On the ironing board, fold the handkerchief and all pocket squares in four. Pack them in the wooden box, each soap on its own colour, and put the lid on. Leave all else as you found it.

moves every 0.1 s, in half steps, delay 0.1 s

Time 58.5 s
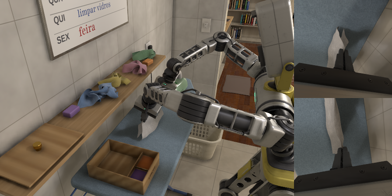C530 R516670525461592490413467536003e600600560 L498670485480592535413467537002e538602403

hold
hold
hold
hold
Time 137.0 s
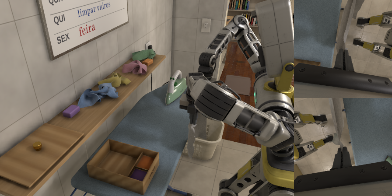C530 R569661503496599489408500538002e617580558 L553661463506599513591500458002e548587387

R494556503e470532510 L490556501
R489556505e470536510 L488556500
R489554505e472540512 L486552502
R485550506e475536509 L481550506
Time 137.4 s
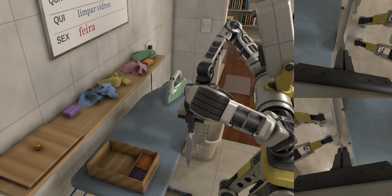C530 R567673504496599489408500538002e610587560 L551673464506599513591500458002e545590390

R483546508500500502500e479538509 L477546507499502504500
R474544511499500504500e480544514 L471544508
R466542516499502504500 L462542511499500504500
R459534517501502504500 L458536515501500506500
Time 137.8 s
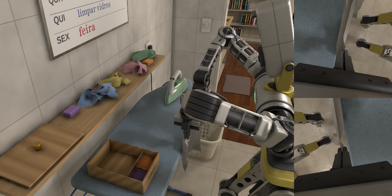C530 R563683505494599489408499538002e605595562 L547683466505599513591501458002e542595394

R457526519501500506500e486528502 L454526516501500506500
R455516518503500506500e491534511 L452516516501502508500
R453512520503500508500 L449512518501502508500
R451508522503500508500 L447508519501500508500
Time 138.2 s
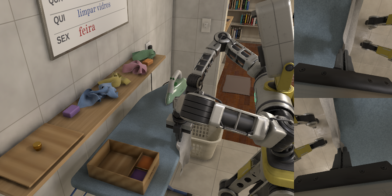C530 R555688509491599490408496538002e601602563 L539688469502599514591504458002e540599398

R449506521503500508500 L445508519503500508500
R449506521503500508500 L445506519503502510500
R447506521503500510500 L443504521503502510500
R447504523503500510500 L443504521503500510500
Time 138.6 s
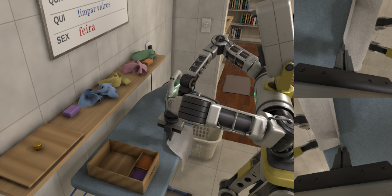C530 R543690514485599493408489538002e599605562 L527690474496598517590511458002e538602401

R447504523503500508500 L443504521503500510500
R449504521503500508500 L445506519503502510500
R449504521503500510500e485506488 L445504519503500510500
R449504521503500510500 L447504519501500510500
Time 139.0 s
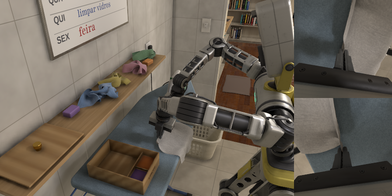C530 R533691518480598495409483538002e596607560 L517690478490598520589517459002e537605405

R449504521503500508500 L445504521501502510500
R448506523503500508500 L445504519503500510500
R449506521503500510500 L445504519503500508500
R449504521505500511500 L445504519503500508500
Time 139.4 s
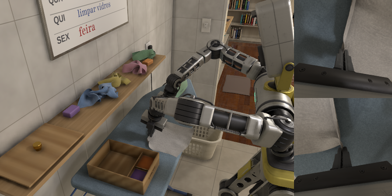C530 R521692523473596498410476537002e592610558 L504691484483596522588525459002e536609409

R449502521505500509500 L447504519503500510500
R451502520503500508500 L449502518501502510500
R455502518501500508500 L454502516501502508500
R466502516501500506500 L464502513501500506500
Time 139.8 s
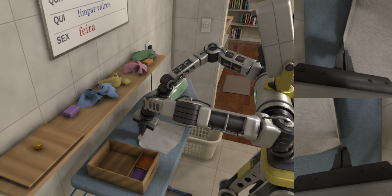C530 R510692527467594501412469536002e589613555 L493692488477594524586531460002e536614414

R476502511501502504500 L475502509
R489502507 L485500504499500504500
R496500503500500502500
R500500502
